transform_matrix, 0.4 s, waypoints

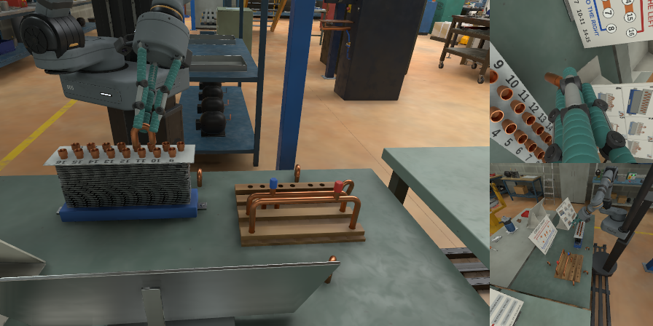R 338 386 246, 61 15 -78, 50 70 52, 17. Base. Camera 773 774 483, -80 -34 -49, -41 91 3
matrix: -0.620 0.499 0.606 0.338 0.703 0.696 0.146 0.386 -0.349 0.516 -0.782 0.246; gripper: 0.017
base: 0.000 0.000 0.000

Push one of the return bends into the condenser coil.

matrix: -0.522 0.571 0.634 0.315 0.775 0.628 0.072 0.371 -0.357 0.529 -0.770 0.240; gripper: 0.013
